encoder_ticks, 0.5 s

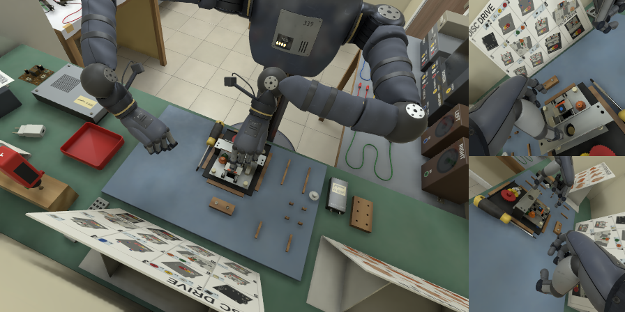R joints 111 60 -124 91 -43 56 109, 520 -284 109, 0 0 -100, 15 99 0, 17, tips 17 25 107, 17 70 108, 6 43 74, -10 40 66, -21 39 60. L joints 85 14 -91 111 47 -89 90, 479 -59 108, 1 -2 -100, -99 13 -1, 55, tips 16 2 124, 16 -92 125, 6 -44 74, -10 -40 66, -22 -39 59. Torso joints 653. Camera 869 -32 708, -54 -6 -84, -26 96 10
3307,2733,635,3080,1554,2690,3286,17,17,25,107,17,70,108,6,43,74,-10,40,66,-21,39,60,3012,2202,1016,3308,2581,1033,3077,55,16,2,124,16,-92,125,6,-44,74,-10,-40,66,-22,-39,59,653

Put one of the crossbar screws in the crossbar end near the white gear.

3307,2733,635,3080,1555,2691,3286,17,17,25,106,17,70,107,6,43,74,-10,40,66,-22,40,59,3001,2214,1011,3261,2570,1092,3016,26,16,-19,107,17,-70,107,6,-44,74,-10,-40,66,-22,-39,59,653
